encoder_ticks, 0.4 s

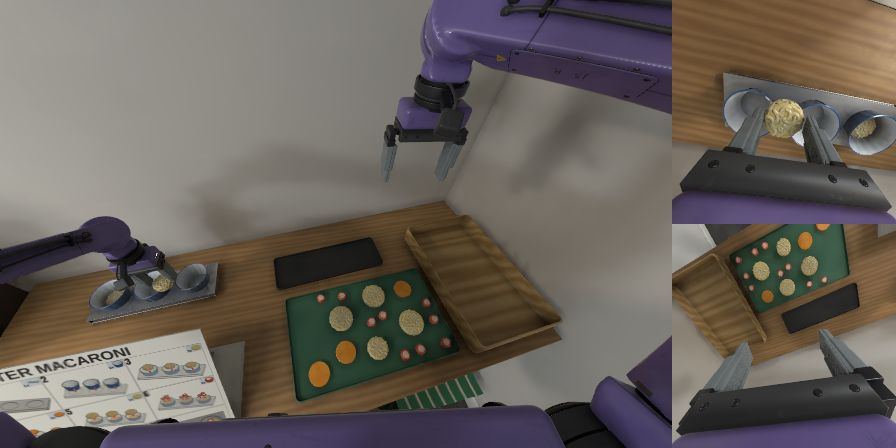R joints 152 30 51 92 -4 -111 79, 467 -160 1278, 0 0 -100, 0 100 0, 94. L joints 144 66 5 95 -52 -67 39, 451 495 932, 0 -1 -100, -22 98 0, 56. Torso joints 818. Base. Head -2 49. Camera 128 -3 1530, 65 -3 -76, -4 -100 0
3778,2395,2623,3091,2002,780,2947,94,3687,2799,2110,3130,1461,1282,2490,56,818,0,0,2048,2022,2608

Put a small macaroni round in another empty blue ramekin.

3778,2396,2623,3093,2000,782,2947,94,3570,2810,2177,2973,1516,1274,2357,50,819,0,0,2048,2022,2608
